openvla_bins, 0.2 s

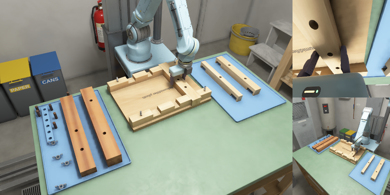R 184 -95 1205, -1 71 70, 88 -32 34, 59. Base. Camera 821, 0 -72 -69

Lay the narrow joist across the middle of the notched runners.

129 123 123 128 128 128 208 128 128 128
